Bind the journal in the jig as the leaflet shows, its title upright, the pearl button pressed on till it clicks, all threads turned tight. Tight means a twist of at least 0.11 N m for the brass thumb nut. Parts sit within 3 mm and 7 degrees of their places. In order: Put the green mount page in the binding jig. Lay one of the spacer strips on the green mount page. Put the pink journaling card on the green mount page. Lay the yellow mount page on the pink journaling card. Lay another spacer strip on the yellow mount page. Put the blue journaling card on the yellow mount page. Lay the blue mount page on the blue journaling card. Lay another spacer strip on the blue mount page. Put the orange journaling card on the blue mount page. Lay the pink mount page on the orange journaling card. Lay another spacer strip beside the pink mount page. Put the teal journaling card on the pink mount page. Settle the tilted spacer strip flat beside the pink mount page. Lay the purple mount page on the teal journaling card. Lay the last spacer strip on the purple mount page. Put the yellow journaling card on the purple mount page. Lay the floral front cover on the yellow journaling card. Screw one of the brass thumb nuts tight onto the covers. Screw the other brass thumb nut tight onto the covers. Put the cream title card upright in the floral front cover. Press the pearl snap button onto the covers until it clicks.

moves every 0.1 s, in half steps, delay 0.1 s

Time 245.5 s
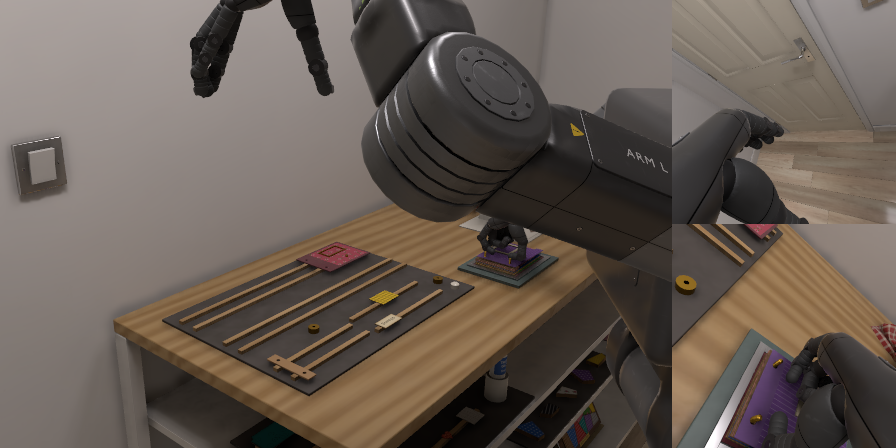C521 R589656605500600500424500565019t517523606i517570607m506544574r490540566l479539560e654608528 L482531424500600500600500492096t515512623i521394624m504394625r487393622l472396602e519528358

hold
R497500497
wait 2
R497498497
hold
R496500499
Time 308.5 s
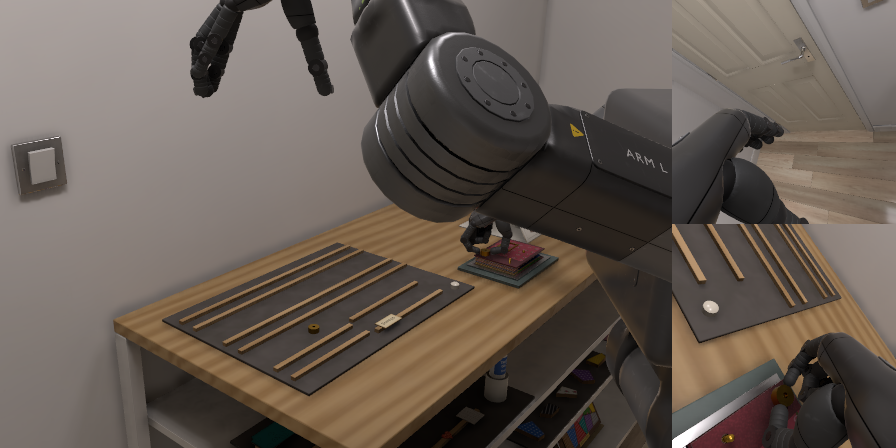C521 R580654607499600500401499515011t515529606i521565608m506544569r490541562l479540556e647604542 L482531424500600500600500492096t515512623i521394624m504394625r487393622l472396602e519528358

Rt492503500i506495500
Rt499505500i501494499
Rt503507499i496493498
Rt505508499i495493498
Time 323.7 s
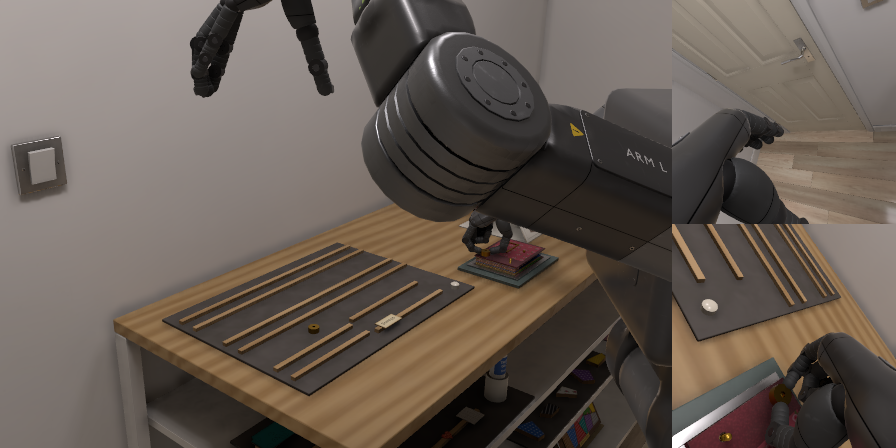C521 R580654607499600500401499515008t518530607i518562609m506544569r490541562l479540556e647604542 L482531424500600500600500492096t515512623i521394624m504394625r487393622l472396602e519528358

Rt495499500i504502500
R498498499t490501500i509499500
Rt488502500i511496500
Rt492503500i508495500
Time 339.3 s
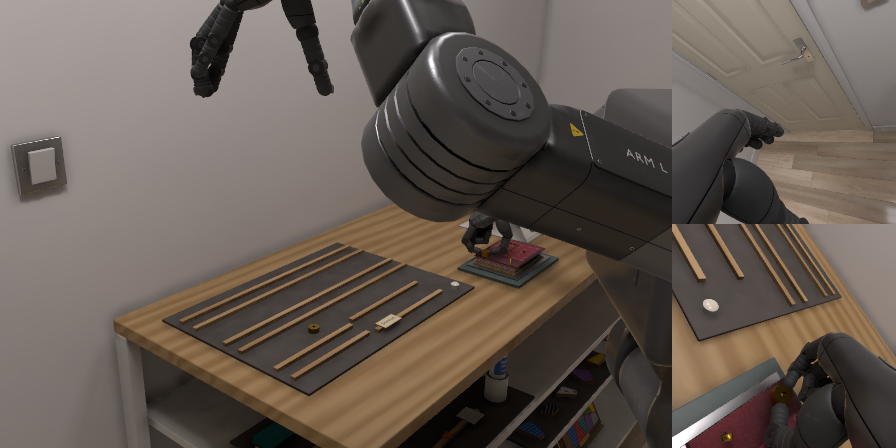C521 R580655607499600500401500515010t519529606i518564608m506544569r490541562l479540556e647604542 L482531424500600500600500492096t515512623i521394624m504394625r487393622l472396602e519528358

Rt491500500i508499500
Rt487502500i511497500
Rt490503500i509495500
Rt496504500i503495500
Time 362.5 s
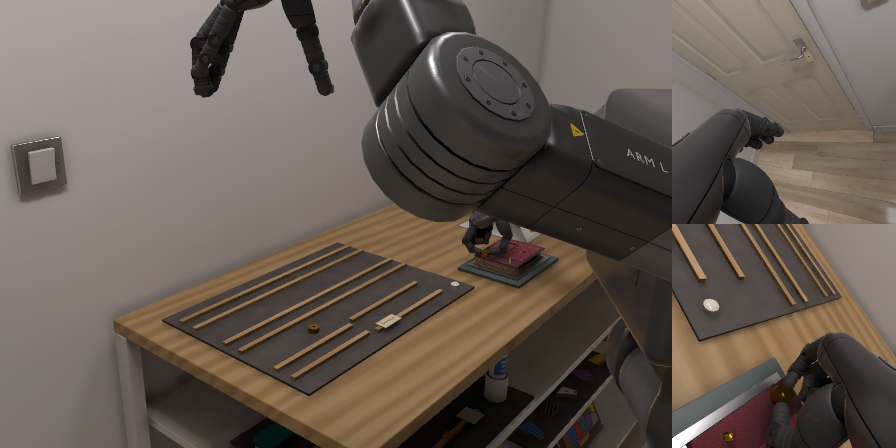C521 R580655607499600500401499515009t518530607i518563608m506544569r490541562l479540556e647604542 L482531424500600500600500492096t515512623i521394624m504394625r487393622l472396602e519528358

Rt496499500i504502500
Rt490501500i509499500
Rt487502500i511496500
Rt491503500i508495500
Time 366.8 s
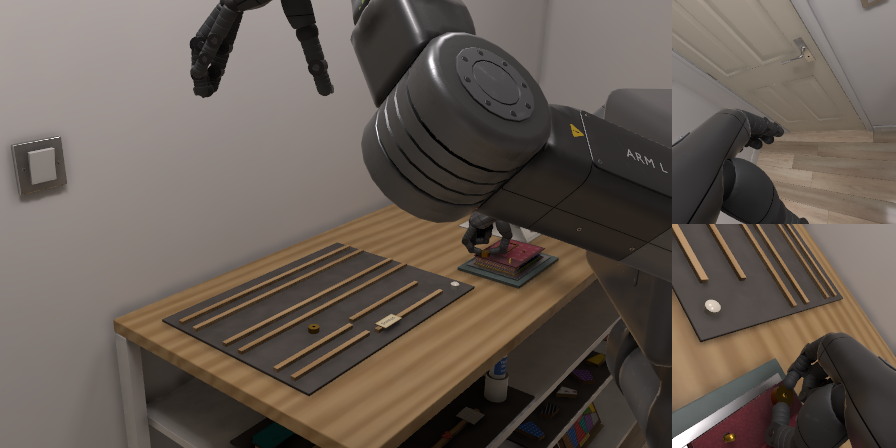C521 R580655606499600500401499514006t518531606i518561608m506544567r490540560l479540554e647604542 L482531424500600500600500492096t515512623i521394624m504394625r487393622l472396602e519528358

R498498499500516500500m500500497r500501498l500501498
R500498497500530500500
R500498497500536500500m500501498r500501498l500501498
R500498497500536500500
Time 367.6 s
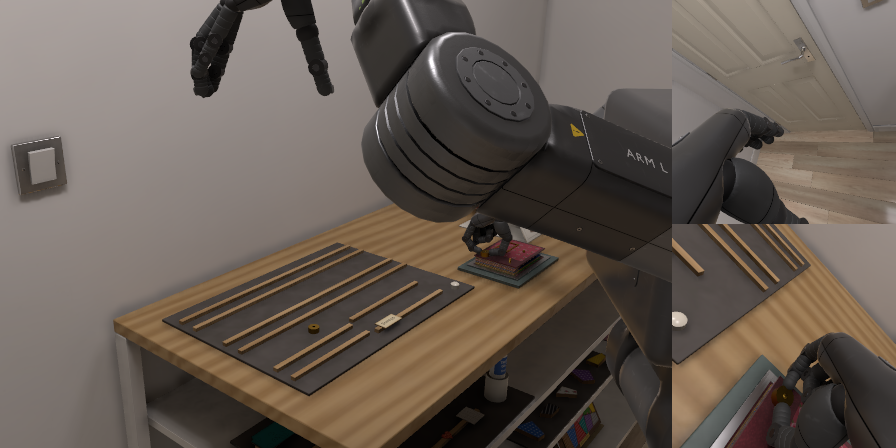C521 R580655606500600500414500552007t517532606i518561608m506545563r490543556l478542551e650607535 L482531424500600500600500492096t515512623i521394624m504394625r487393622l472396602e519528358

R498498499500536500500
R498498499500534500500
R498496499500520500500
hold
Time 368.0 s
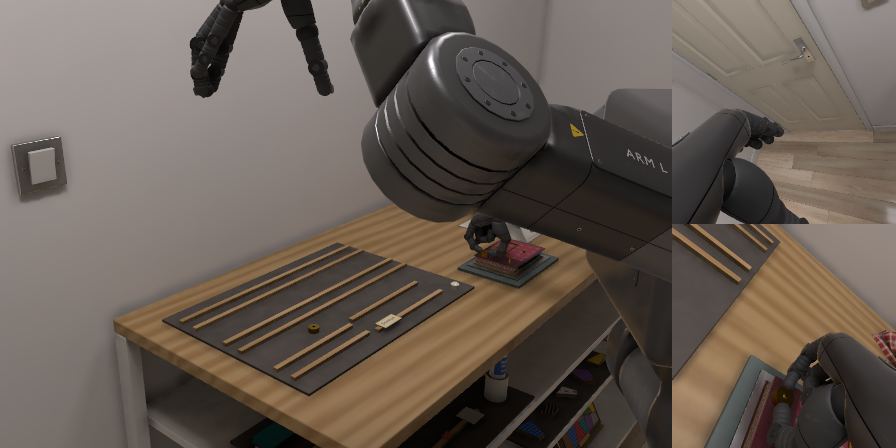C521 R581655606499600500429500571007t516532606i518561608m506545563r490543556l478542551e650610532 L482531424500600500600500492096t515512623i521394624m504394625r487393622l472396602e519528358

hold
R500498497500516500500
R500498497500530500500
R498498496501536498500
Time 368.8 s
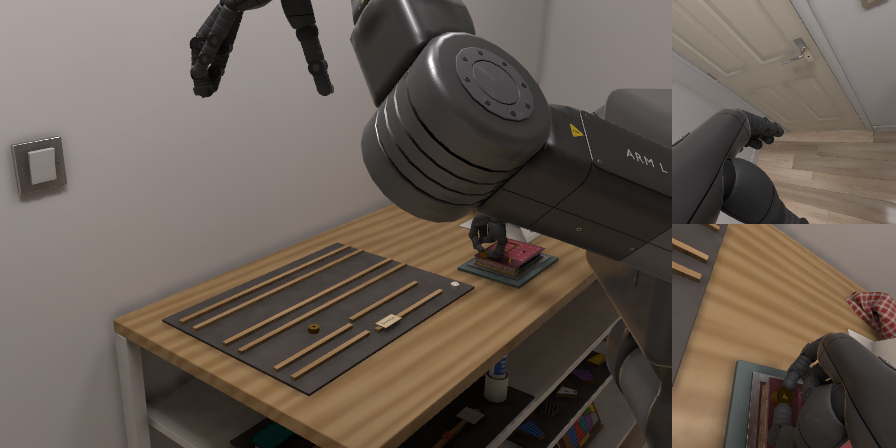C521 R581655606499600500457500590007t516532606i518561608m506545563r490543556l478542551e644618527 L482531424500600500600500492096t515512623i521394624m504394625r487393622l472396602e519528358

R500496497500534500500
R498498499500522500500
hold
hold
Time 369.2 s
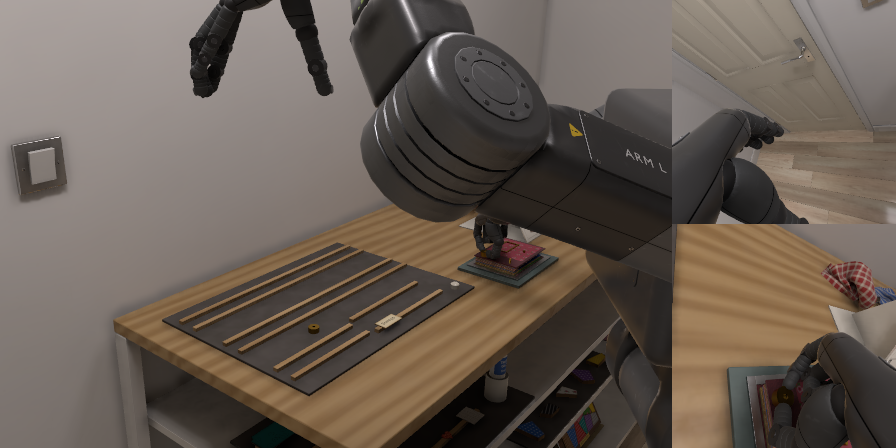C521 R581655606499600500475500597007t515532607i518561608m506545563r490543556l478542551e641621526 L482531424500600500600500492096t515512623i521394624m504394625r487393622l472396602e519528358

R500496497501514498500
R500496497501530498500
R498498496500536500500e470516501
R497498497498536499500
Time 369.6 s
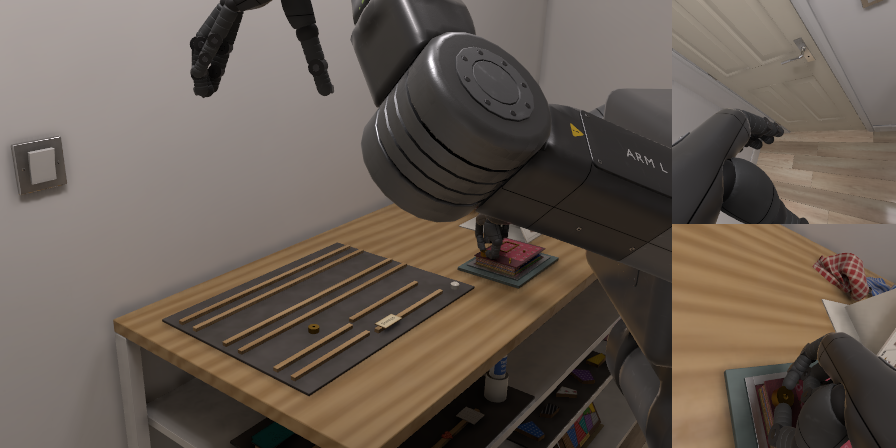C521 R581655606500600500488500599007t515532606i518561608m506545563r490543556l478542551e637623525 L482531424500600500600500492096t515512623i521394624m504394625r487393622l472396602e519528358

R498496496498536499500
R498496496500536500500
R497498497500522500500t506517491
hold
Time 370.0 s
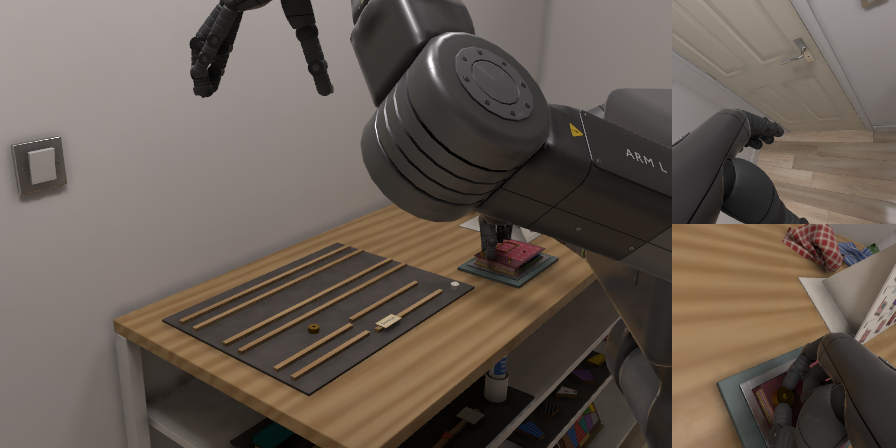C521 R581655606499600500513500599007t515532607i518561608m506545563r490543556l478542551e631626526 L482531424500600500600500492096t515512623i521394624m504394625r487393622l472396602e519528358

R498496499500502500500
hold
R498498499500504500500
R497498497500516500500
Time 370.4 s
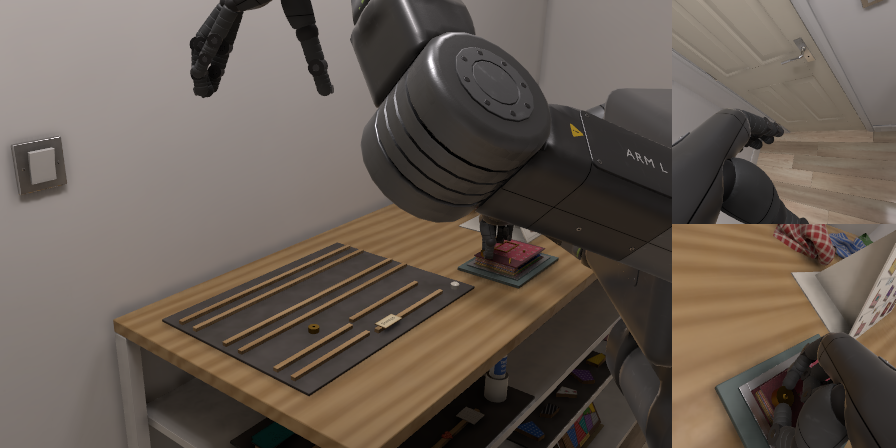C521 R581655606499600500514500599007t516532607i518561608m506545563r490543556l478542551e630626526 L482531424500600500600500492096t515512623i521394624m504394625r487393622l472396602e519528358

R498498496500528500500
R497498497498534499500
R497496497498534499500
R497496497500524500500
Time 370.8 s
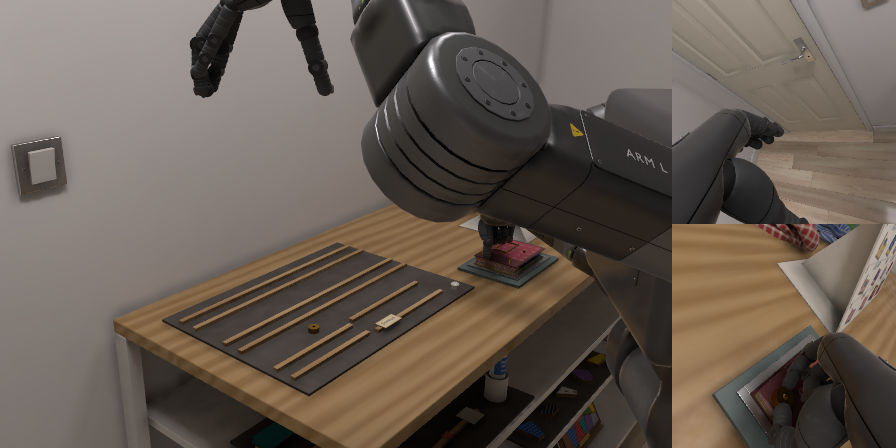C521 R581655606500600500535500594007t515532607i518561608m506545563r490543556l478542551e624628526 L482531424500600500600500492096t515512623i521394624m504394625r487393622l472396602e519528358

hold
hold
Rt505514493i503487493
Rt502505498i501495498
Rt500499500i499500500
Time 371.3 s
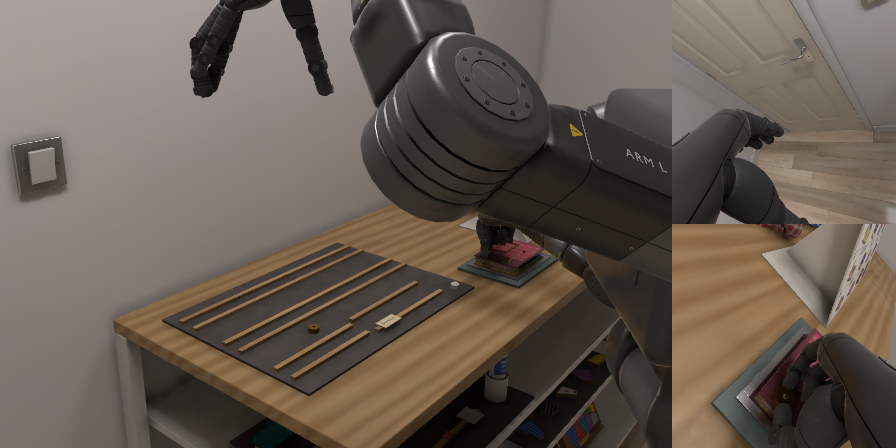C521 R581655606499600500539500592007t516532607i519562609m506545563r490543556l478542551e623629526 L482531424500600500600500492096t515512623i521394624m504394625r487393622l472396602e519528358

Rt499498500i499501500
Rt500498500i500502500
Rt500497500i500502500
R500498497t500495500i499505499m500500502r500499501l500499501
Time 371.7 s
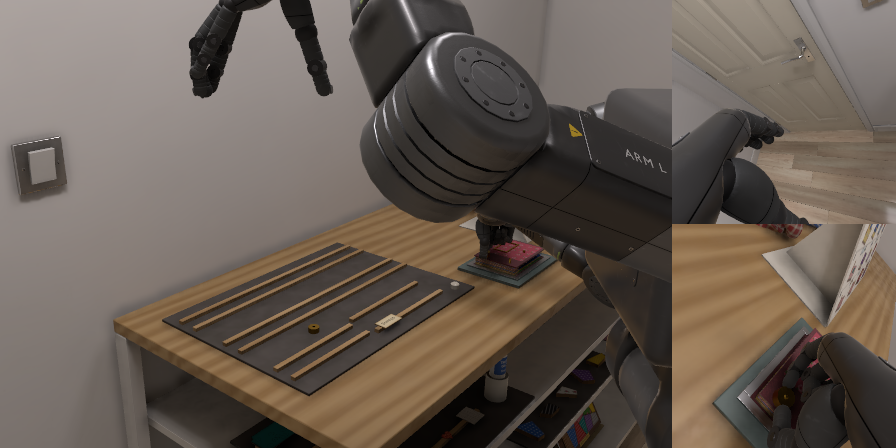C521 R580655606499600500540500592011t515528607i518564609m506545563r490543556l478542551e622629527 L482531424500600500600500492096t515512623i521394624m504394625r487393622l472396602e519528358

Rt501497500m500499506r500499502
Rr500498506l501498505
Rm500500506r500499504l501499504
Rt501500500m500500506r500499506l501498504
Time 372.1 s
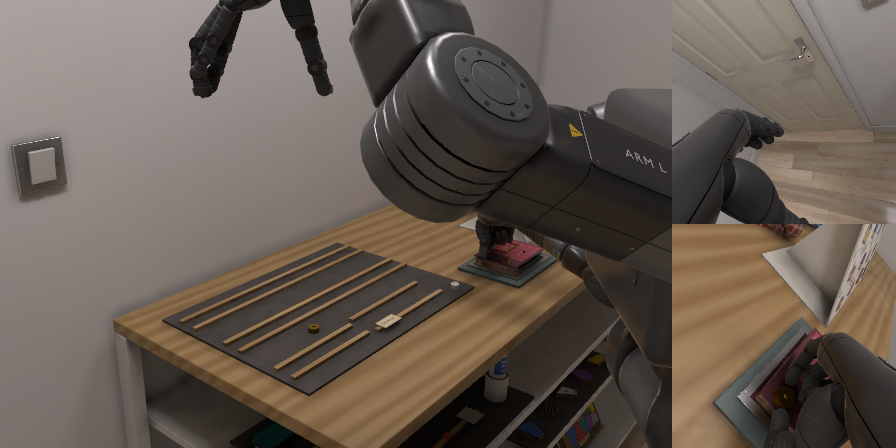C521 R580655606499600500540500592015t516526607i517568608m506544569r490541560l478540555e622629527 L482531424500600500600500492096t515512623i521394624m504394625r487393622l472396602e519528358

Rr500499505l501499503
Ri500499500
Rl500500502
Rr500500501
R500494497
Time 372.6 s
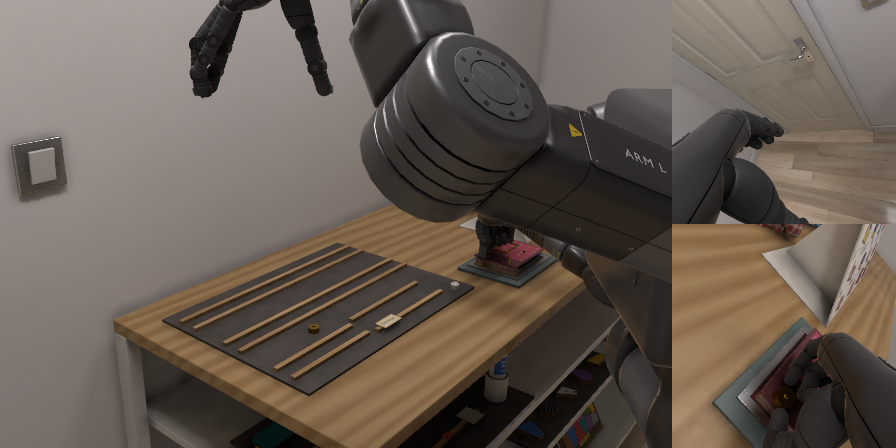C521 R581655606499600500540500592015t517526607i517567608m506544574r490540565l478538559e622629527 L482531424500600500600500492096t515512623i521394624m504394625r487393622l472396602e519528358

R498482499l500501501
R497466497500498500500e502492515
R483456486500490500500e504490517
R468458472500482500500
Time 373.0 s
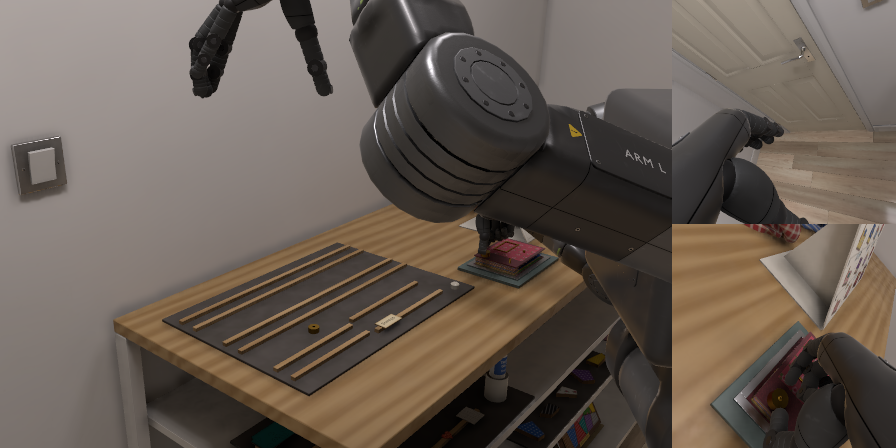C521 R579649605499600500537500593015t517526607i517567608m506544574r490540566l478539559e623628529 L482531424500600500600500492096t515512623i521394624m504394625r487393622l472396602e519528358

R451472459500472500500
R439486452498464499500
R433494446500462500500
R431496445500462500500
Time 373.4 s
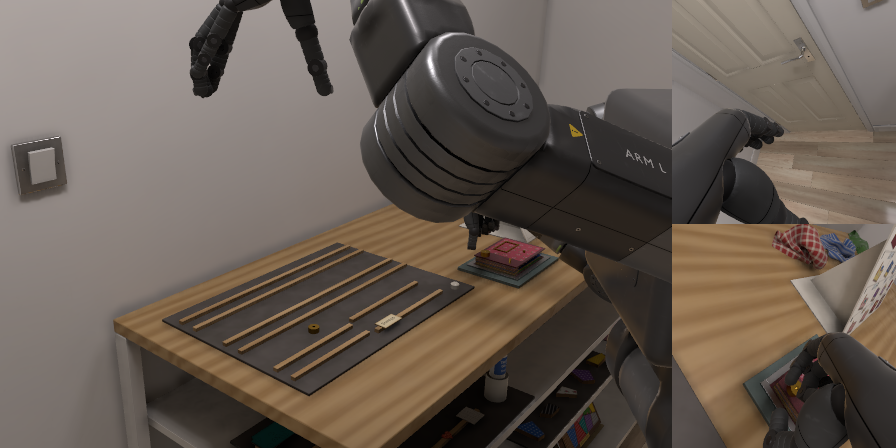C521 R567645595500600500514500599015t517526607i517567608m506544574r490540566l478539560e623628528 L482531424500600500600500492096t515512623i521394624m504394625r487393622l472396602e519528358

R431498445500462500500
R430498447500462500500e498498506
R433498446499462502500
R433498446500460500500
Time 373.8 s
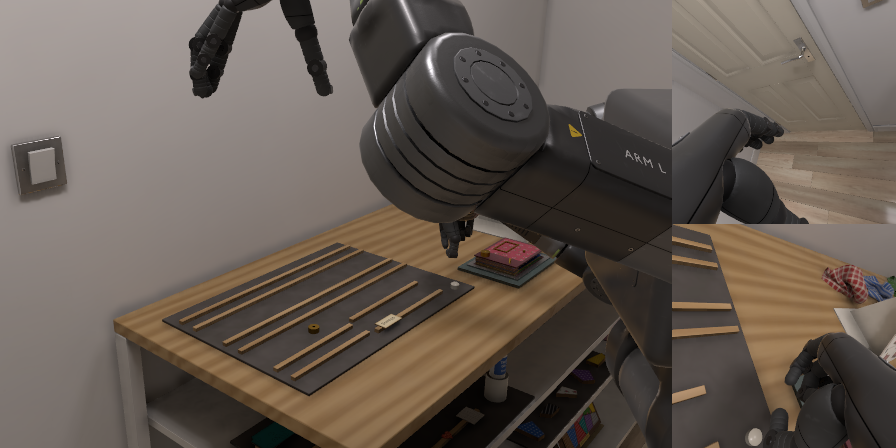C521 R553645584500600500487500599015t517526607i517567608m506544574r490540566l478539560e622628528 L482531424500600500600500492096t515512623i521394624m504394625r487393622l472396602e519528358

R433496446500460500500
R431496445499462502500
R431498445499462502500
R433498446500462500500
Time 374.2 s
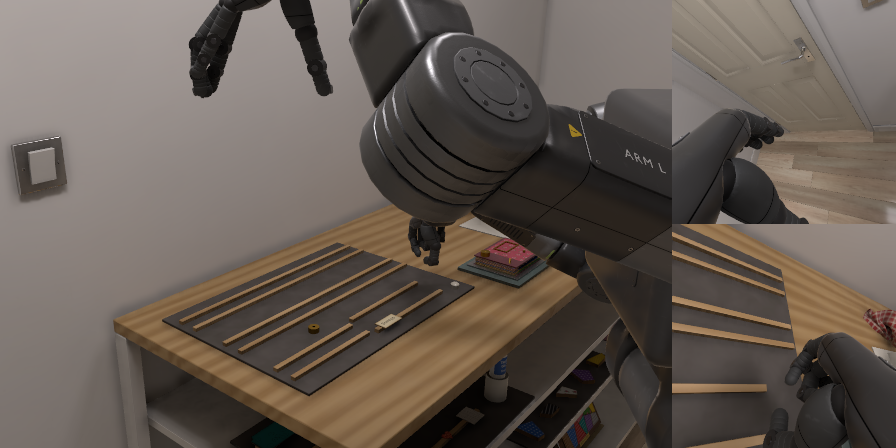C521 R539645573501600500459500591015t517526607i517567608m506544574r490540566l478539560e618628530 L482531424500600500600500492096t515512623i521394624m504394625r487393622l472396602e519528358

R433498446500462500500
R433498446499462502500
R433498446499462502500
R433496446499462502500e469492521
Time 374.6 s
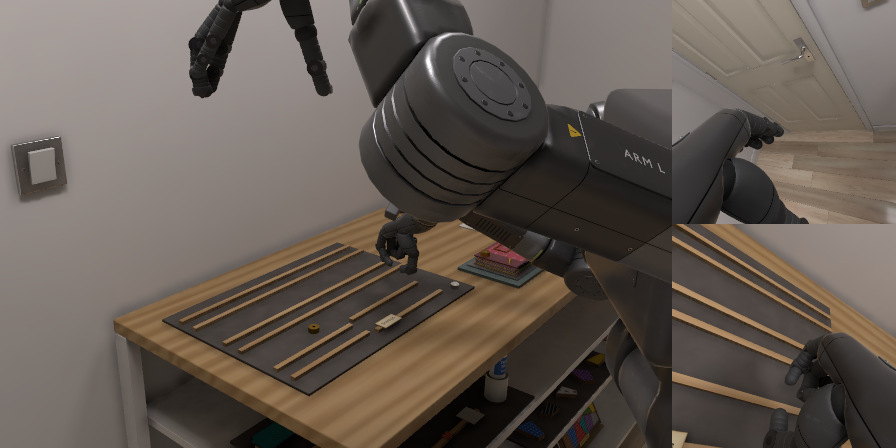C521 R523645560501600500433501574015t517526607i517567608m506544574r490540566l478539560e612628533 L482531424500600500600500492096t515512623i521394624m504394625r487393622l472396602e519528359

R432498444500460500500
R432498444500460500500
R431500445499462502500
R430504444499462502500
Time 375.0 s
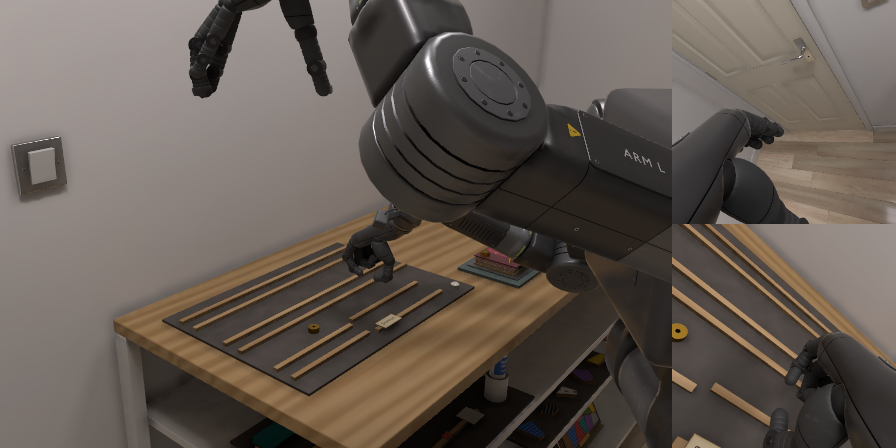C521 R508646549501600500415501553015t517526607i517567608m506544574r490540566l478539560e603626537 L482531424500600500600500492096t515512623i521394624m504394625r487393622l472396602e519528358

R434514445500462503500
R435522446500462503500
R437528447499462502500
R440530450500464500500
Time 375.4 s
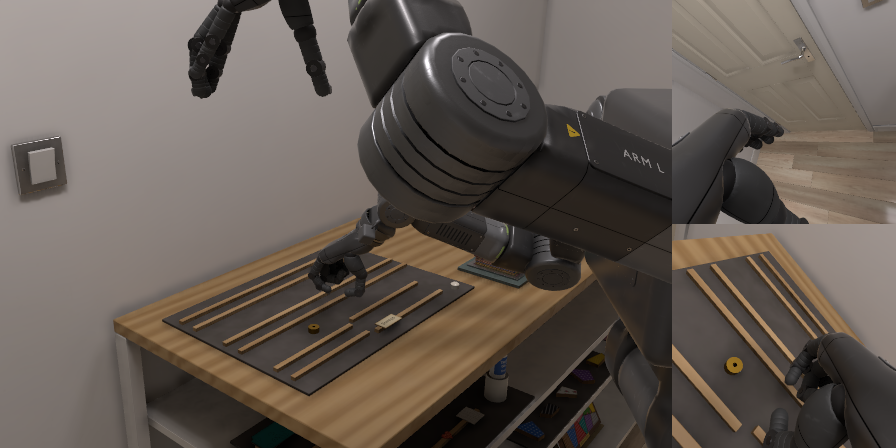C521 R496650539501600500405501530015t517526607i517567608m506544574r490540566l478539560e594626537 L482531424500600500600500492096t515512623i521394624m504394625r487393622l472396602e519528358

R454526462500472500500
R470516474499482502500
R486506488
hold
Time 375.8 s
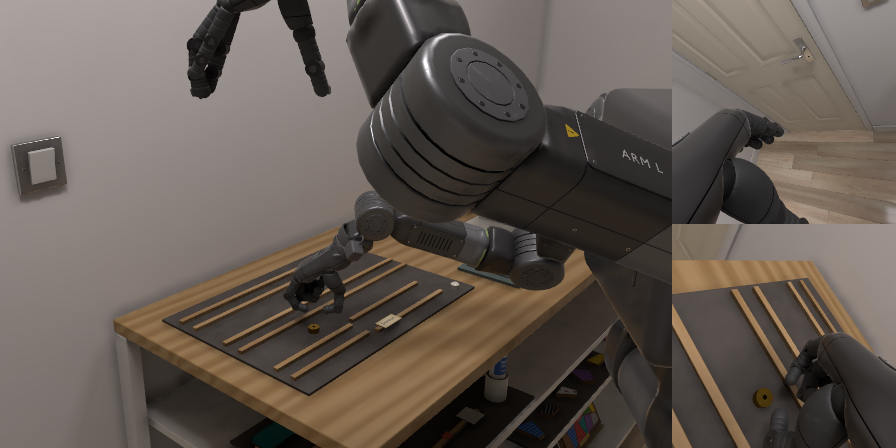C521 R489655534501600500401501516015t517526607i517567608m506544574r490540566l478539560e588625536 L481531424500600500600500492096t515512623i521394624m504394625r487393622l472396602e519528358

hold
hold
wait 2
R503496497
hold
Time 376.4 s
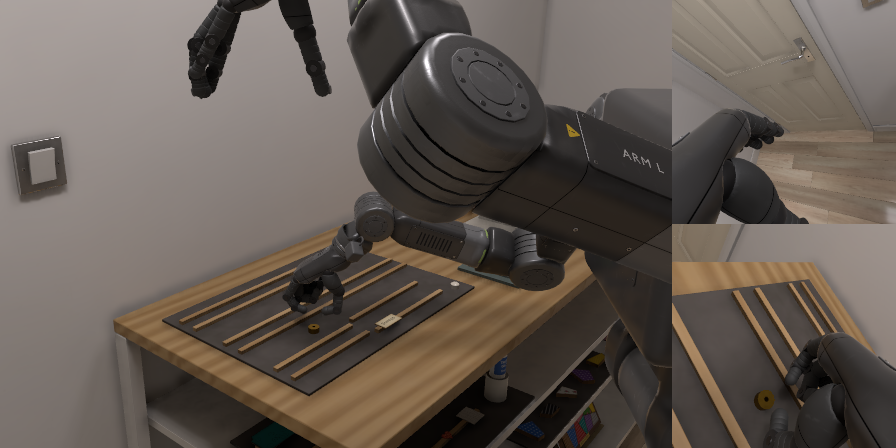C521 R489655534500600500401500516015t517526607i517567608m506544574r490540566l478539560e588625536 L481531424500600500600500492096t515512623i521394624m504394625r487393622l472396602e519528358

hold
hold
R501506496502498501500
R501516493
R501524493
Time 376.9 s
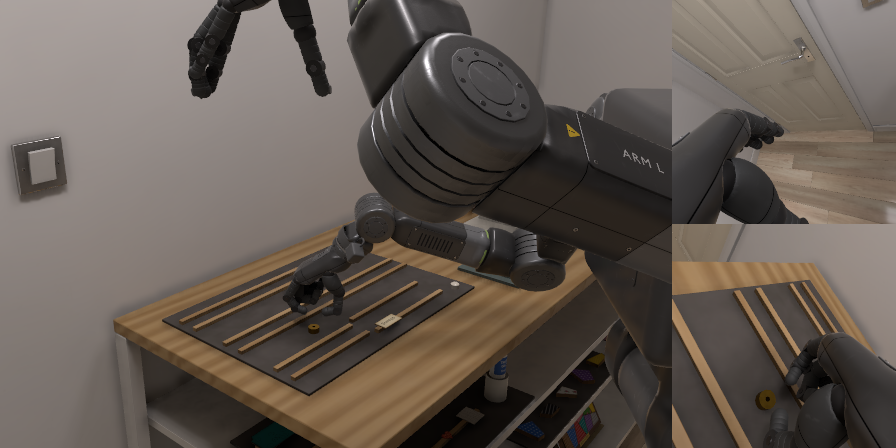C521 R489656533500600500401500516015t517526607i517567608m506544574r490540566l478539560e589626536 L481531424500600500600500492096t515512623i521394624m504394625r487393622l472396602e519528358

R500526494
R500522497
R501518498
hold
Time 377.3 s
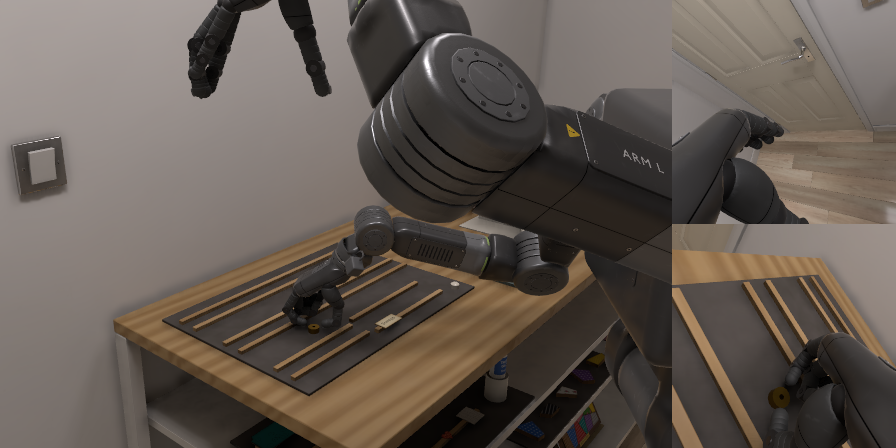C521 R489662532500600500401500516015t517526607i517567608m506544574r490540566l478539560e589627534 L481531424500600500600500492096t515512623i521394624m504394625r487393622l472396602e519528358

hold
hold
Rt501505500i501495500
R501498498
Ri500495500
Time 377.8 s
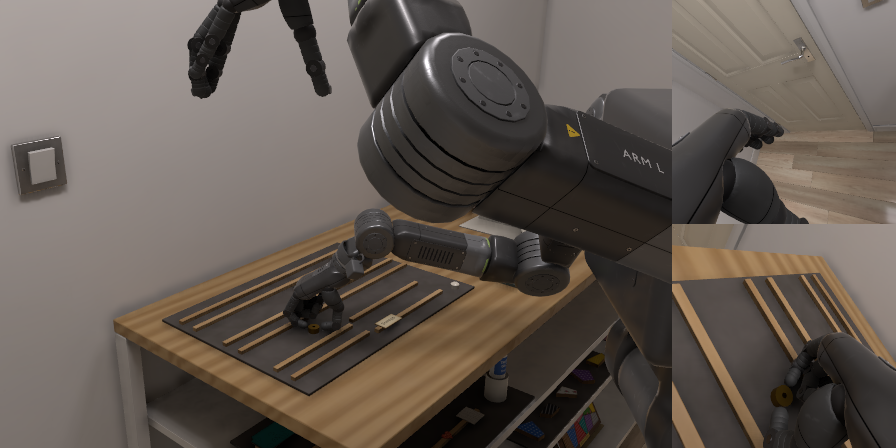C521 R489662532500600500401500516010t518529607i518564608m506544574r490540566l478539560e590627534 L481531424500600500600500492096t515512623i521394624m504394625r487393622l472396602e519528358

Rt500502500i500495500
Rt500498500i500499500
Rt500500498i501498498r500500499l501500499
Rt500503497i501496497m500500497r500500497l501500497
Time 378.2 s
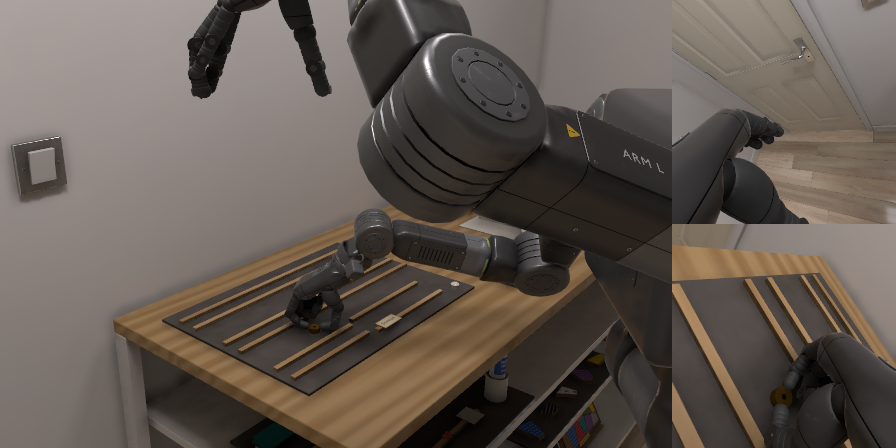C521 R489662532500600500401500516008t518529606i518561607m506544574r490540565l479539559e590627534 L481531424500600500600500492096t515512623i521394624m504394625r487393622l472396602e519528358

Rt500503498
R501496498t500504499i500496499m500500497r500500497l501500497
R501492498m500500497r500500497
R501486498m500500497l501500498
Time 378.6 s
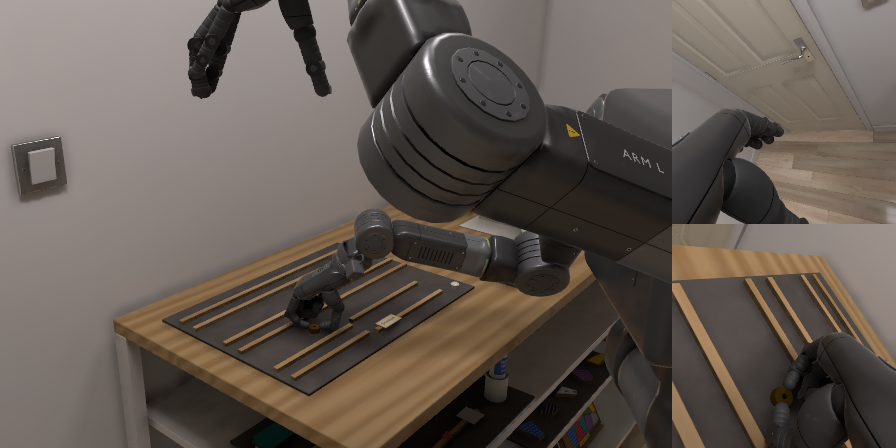C521 R489662532500600500401500516007t518531606i518561608m507544570r490540562l479539556e590627534 L481531424500600500600500492096t515512623i521394624m504394625r487393622l472396602e519528358

R501478498i501495498m500500497r500500497l500500498
R501470498
R501464498m500500497r500501497l500500498
R501468498
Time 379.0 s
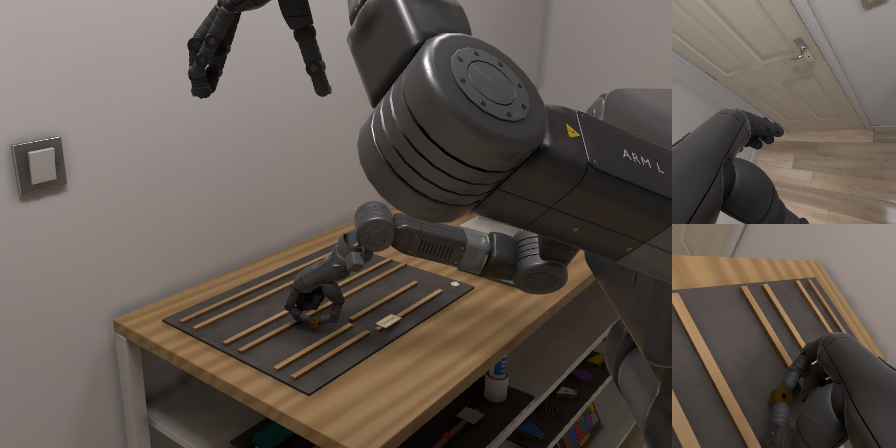C521 R489657532500600500401500516007t518531606i518561608m507544566r490540559l479540553e589626535 L481531424500600500600500492096t515512623i521394624m504394625r487393622l472396602e519528358

R501480498m500500497r500501498l500501498
hold
hold
Rm500501499r500501499l500501499
R509494502
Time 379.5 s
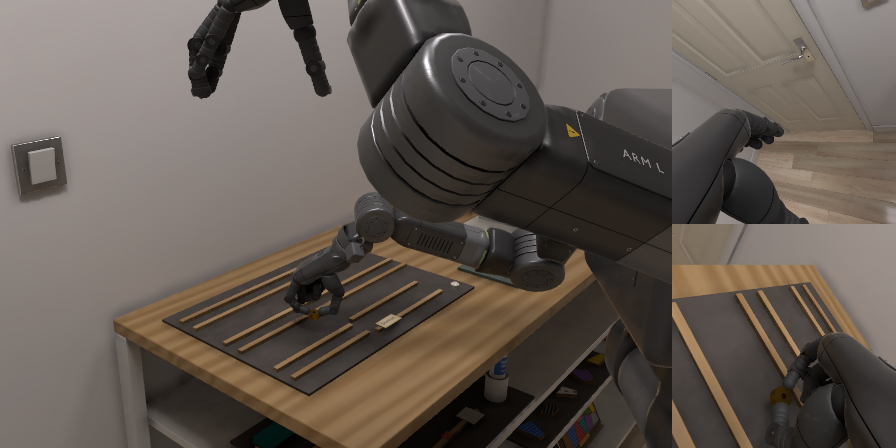C521 R489654532500600500401500516007t518531606i518561608m507544563r490541557l478541551e588626536 L481531424500600500600500492096t515512623i521394624m504394625r487393622l472396602e519528358

R521486510
R538474523r499502499l500501500
R562462538
R581460550498500499500
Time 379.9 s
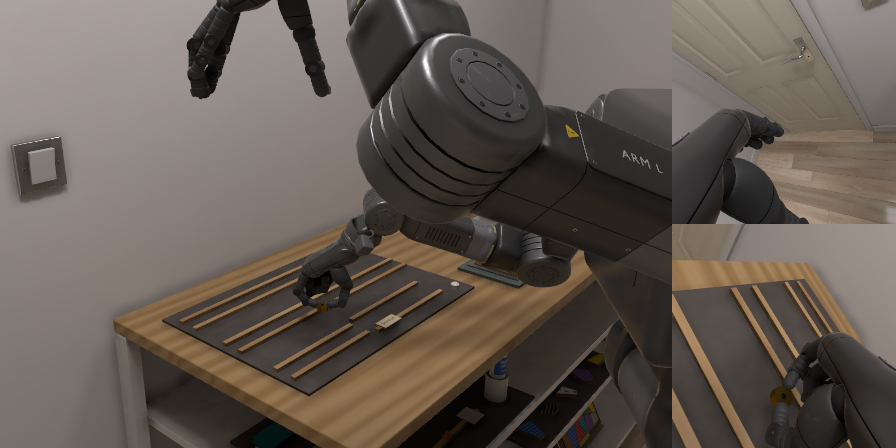C521 R496650537500600500401500516007t518531606i518561608m507545563r490543556l478542551e595624540 L481531424500600500600500492096t515512623i521394624m504394625r487393622l472396602e519528358

R590468555
R593480558
R596490557e596476512
R596496557e594478499
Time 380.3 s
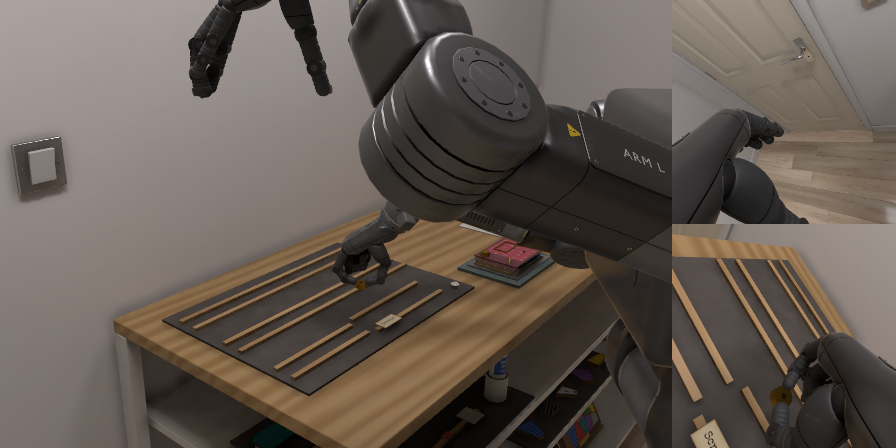C521 R515645550500600500401500516007t518531606i518561608m507545563r490543556l478542551e614618546 L482531424500600500600500492096t515512623i521394624m504394625r487393622l472396602e519528358

R596498557498500499500e590478491
R596498560e584476486
R596498560500498497500e580478482
R596498560
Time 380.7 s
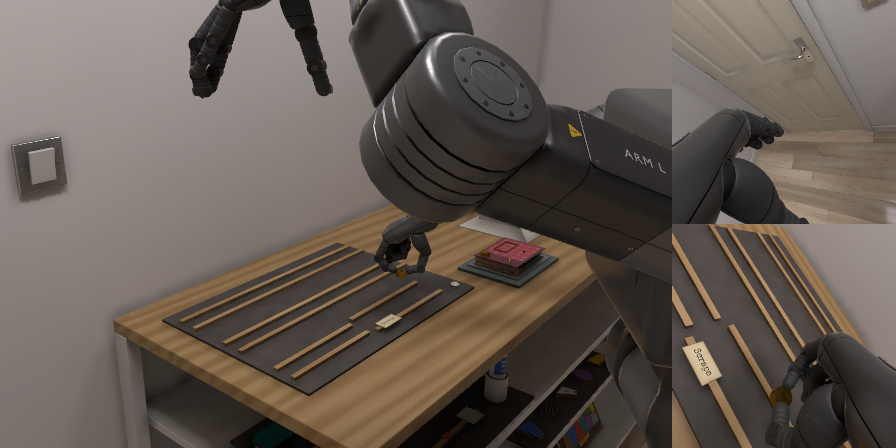C521 R535645562500600499401500515007t518531606i518561608m507545563r490543556l478542551e633613543 L482531424500600500600500492096t515512623i521394624m504394625r487393622l472396602e519528358

R595498559
R595498559498500499500
R595500559
R595500559
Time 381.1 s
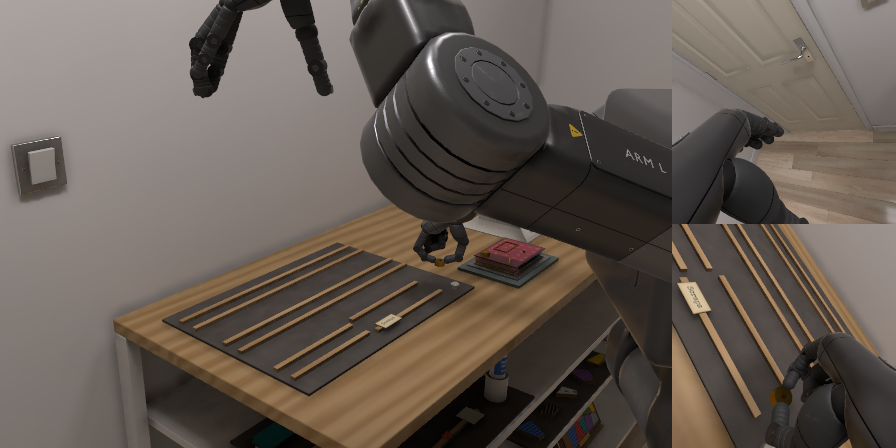C521 R555645575500600498401501515007t518531606i518561608m507545563r490543556l478542551e645609538 L482531424500600500600500492096t515512623i521394624m504394625r487393622l472396602e519528358

R595498559500500497500
R595500559
R593504560
R592510559498500499500
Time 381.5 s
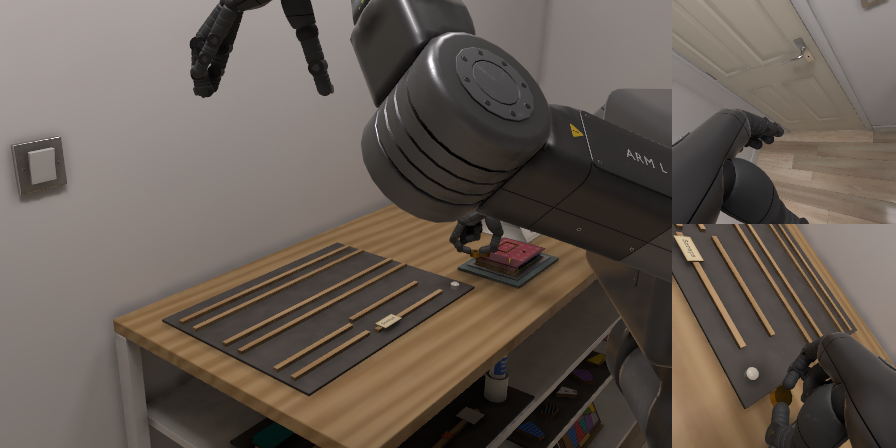C521 R575646588501600498401501515007t518531606i518561608m507545563r490543556l478542551e653605534 L482531424500600500600500492096t515512623i521394624m504394625r487393622l472396602e519528358

R589514556
R574514546
R552510532
R530506518
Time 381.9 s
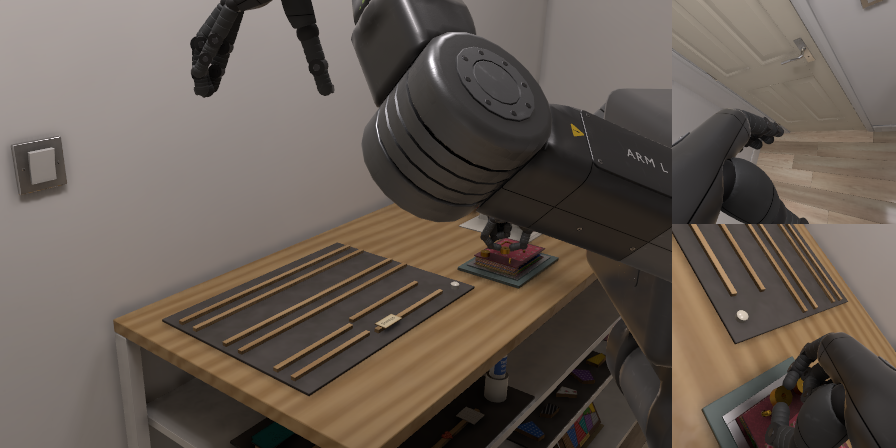C521 R591649598501600497401502515007t518531606i518561608m507545563r490543556l478542551e654603534 L482531424500600500600500492096t515512623i521394624m504394625r487393622l472396602e519528358

hold
R500498500
hold
hold
hold
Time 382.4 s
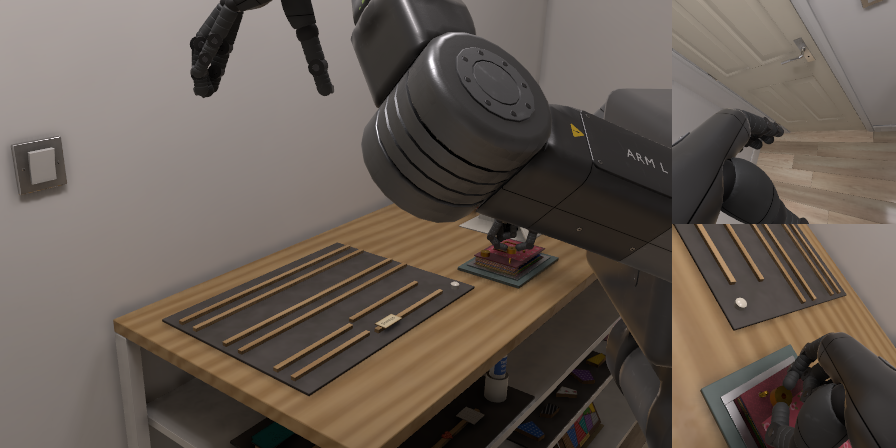C521 R593649599502600497401502515007t518531606i518561608m507545563r490543556l478542551e655603534 L482531424500600500600500492096t515512623i521394624m504394625r487393622l472396602e519528358

hold
R494498498
hold
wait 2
R498500493
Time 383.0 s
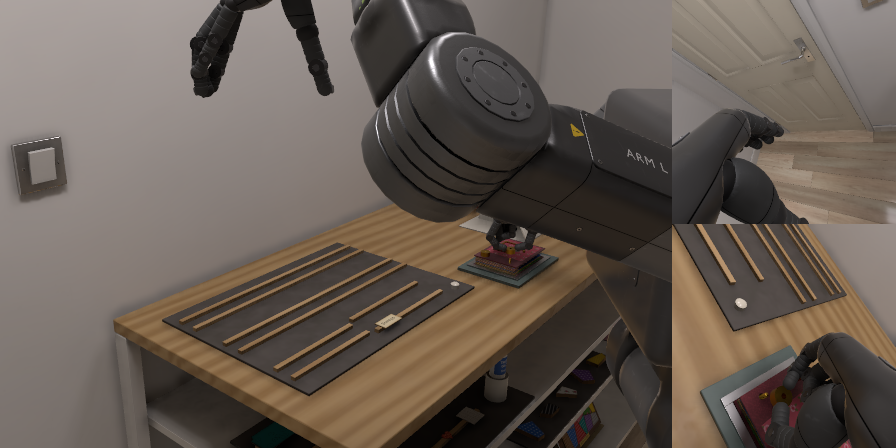C521 R592649599502600497401502515007t518531606i518561608m507545563r490543556l478542551e654603534 L482531424500600500600500492096t515512623i521394624m504394625r487393622l472396602e519528358

R498502485
R499506483
R499508486502500501500
hold
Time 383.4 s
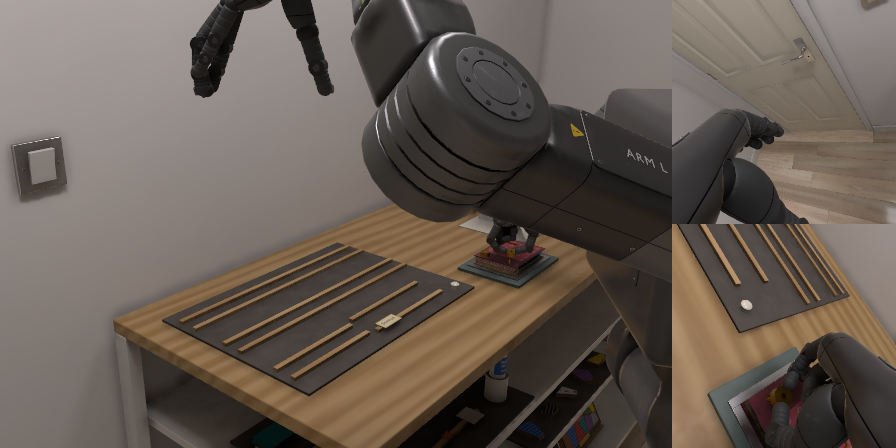C521 R592651597501600498401502515007t518531606i518561608m507545563r490543556l478542551e655604532 L482531424500600500600500492096t515512623i521394624m504394625r487393622l472396602e519528358

hold
hold
R497500497498500499500
R497502497
R497506497
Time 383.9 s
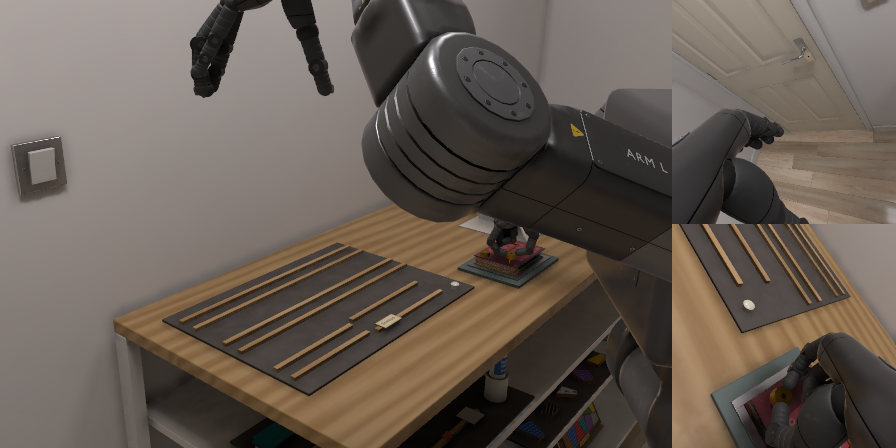C521 R592651596501600497401502515007t518531606i518561608m507545563r490543556l478542551e655605532 L482531424500600500600500492096t515512623i521394624m504394625r487393622l472396602e519528358

R498506499
R498508499
R498508499
hold
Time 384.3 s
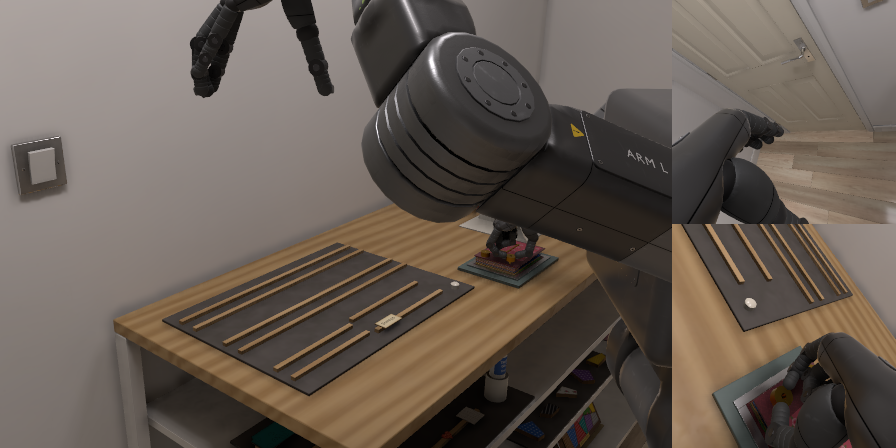C521 R592653597501600497401502515007t518531606i518561608m507545563r490543556l478542551e655605532 L482531424500600500600500492096t515512623i521394624m504394625r487393622l472396602e519528358

hold
Rt500501499
Rt500501500i500498500
Rt500499500i500501500
Rt500498500
Rt500498500i500502500
Rt500497500i500503500
Rt500497500i500504500
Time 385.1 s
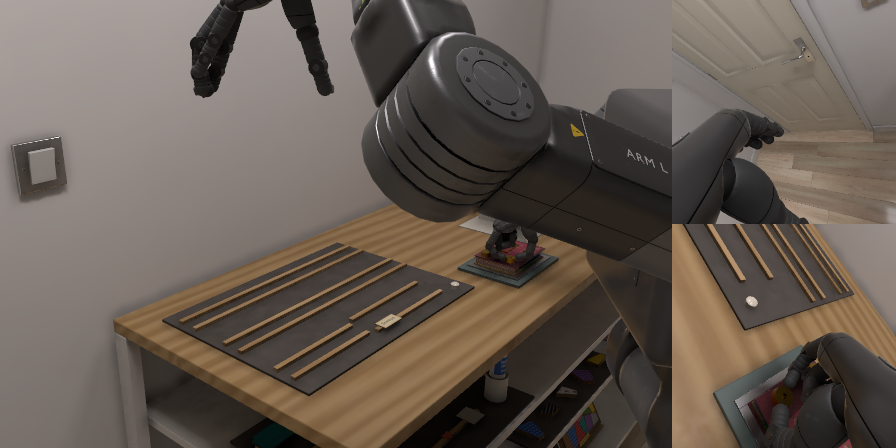C521 R592654597501600497401502515011t518529606i518564608m507545563r490543556l478542551e655605531 L482531424500600500600500492096t515512623i521394624m504394625r487393622l472396602e519528358

Rm500499503r500498502l500499502
Rm500499507r500499504
R498498499503500500500i499501500m500498507r500498507l501498505
R498500499m500500506l502497504
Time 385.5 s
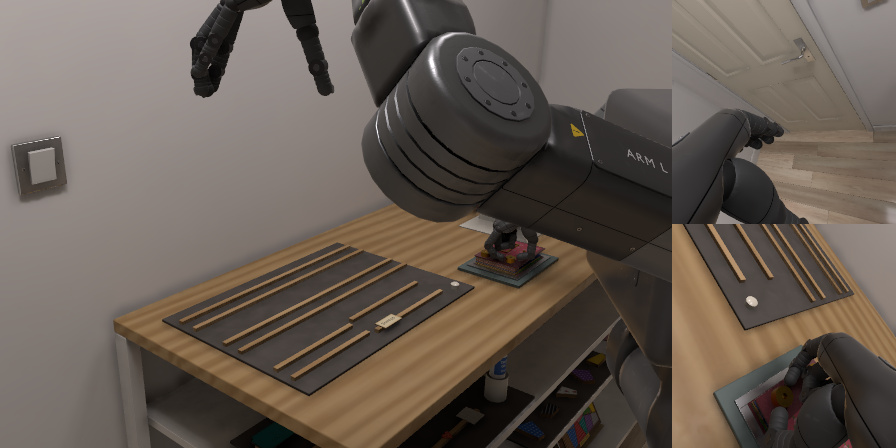C521 R592654597501600498401502515014t518527606i518567608m507543569r490542560l478541554e655605531 L482531424500600500600500492096t515512623i521394624m504394625r487393622l472396602e519528358

R498500499504500501500m500500505r500500504l501499505
Rr500500502l500500504
R497498497r500500502l500500502
R497498497502500501500l500500501
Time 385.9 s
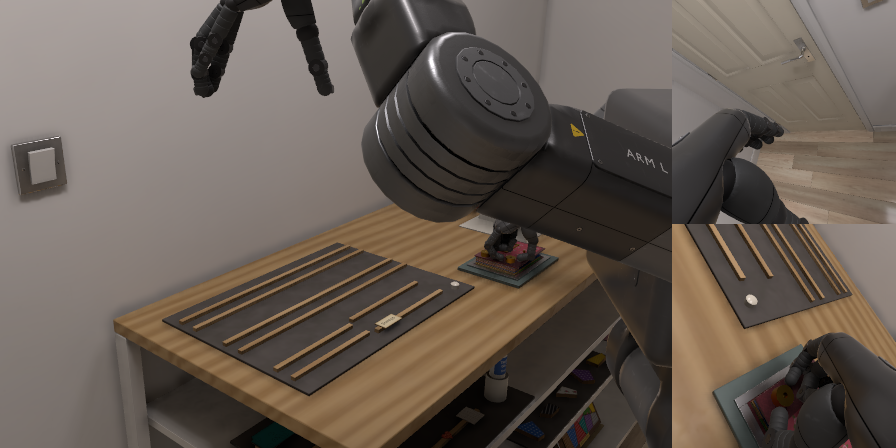C521 R592654597501600500401501515014t518527606i517567608m507543574r490541564l478539559e655606530 L482531424500600500600500492096t515512623i521394624m504394625r487393622l472396602e519528358

Rr500500501
R498498499r500499501
Rt500503500i501497500
Rt500505500i501495500
